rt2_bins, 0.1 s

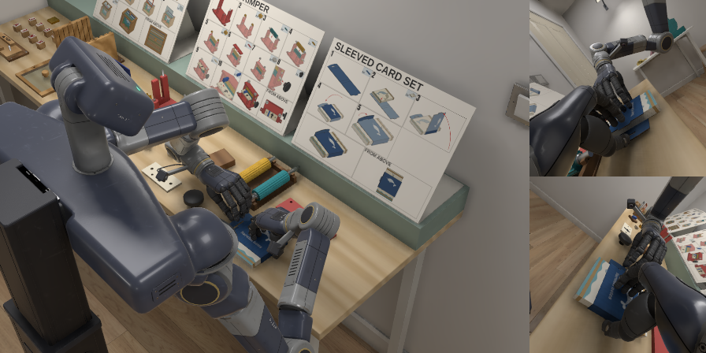R 403 -32 846, 1 19 -98, 0 98 19, 56, tips 15 12 124, 21 82 125, 4 82 125, -13 83 122, -28 84 109. L 411 88 852, -1 -64 -77, -1 77 -64, 19, tips 15 -27 125, 21 -61 125, 4 -61 125, -13 -62 122, -28 -64 109. Base. Camera -353 -822 2067, 51 53 -67, 72 -69 -1

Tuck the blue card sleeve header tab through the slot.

0 128 128 128 128 128 128 109 128 128 128 128 128 128 128 128 128 128 128 128 128 128 128 128 126 131 128 128 128 246 128 127 128 128 128 128 128 128 128 128 128 128 128 128 128 128 128 128
